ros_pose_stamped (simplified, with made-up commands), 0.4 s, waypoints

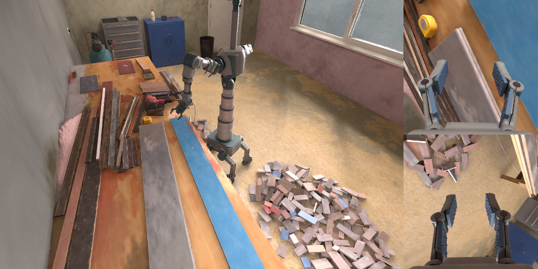R 456 -299 887, 54 18 -82, 78 26 57, 44. L 155 553 899, 59 3 -80, -77 -26 -58, 68. Base. Camera -1013 1701 1950, 49 -63 -61, -79 -61 0
right_pose: {position: {x: 0.4561, y: -0.2989, z: 0.8867}, orientation: {x: 0.559, y: 0.774, z: 0.243, w: 0.172}}
right_gripper: {position: 0.0440}
left_pose: {position: {x: 0.1554, y: 0.5528, z: 0.8985}, orientation: {x: -0.756, y: 0.574, z: -0.241, w: 0.200}}
left_gripper: {position: 0.0679}
base: {forward: 0.0000, left: 0.0000, turn_left: 0.000}

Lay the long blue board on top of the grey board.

right_pose: {position: {x: 0.4563, y: -0.2903, z: 0.8899}, orientation: {x: 0.557, y: 0.776, z: 0.239, w: 0.175}}
right_gripper: {position: 0.0432}
left_pose: {position: {x: 0.1554, y: 0.5603, z: 0.8927}, orientation: {x: -0.753, y: 0.579, z: -0.243, w: 0.196}}
base: {forward: -0.0139, left: 0.0933, turn_left: 0.110}
